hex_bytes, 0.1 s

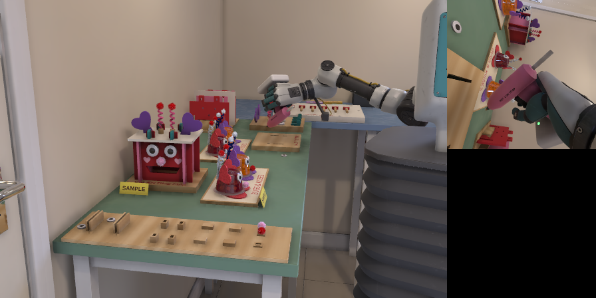R 136 301 1606, -76 44 48, -60 -20 -77, 0, tips 15 20 124, 20 33 103, 5 37 103, -8 25 74, -17 26 84. Base. Camera 434, 0 27 96, 100 0 0

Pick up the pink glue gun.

82289384878887499CFFF800800800800800800800800800800800800800800800800800800
